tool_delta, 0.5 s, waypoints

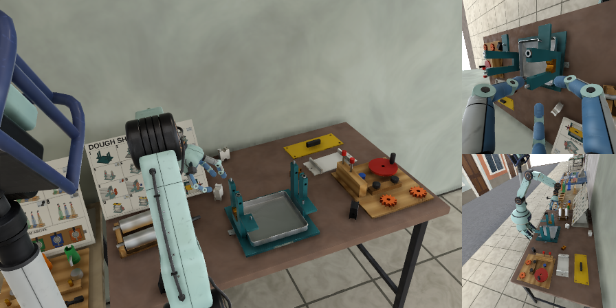R -125 740 937, 60 80 1, -78 57 25, 57, tips 0 -36 146, 32 18 146, -32 18 146. Base. Camera 978, -5 57 82, 100 10 0

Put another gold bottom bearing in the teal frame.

R454424522489525561499t500499500i500500500m500500500 B500500500
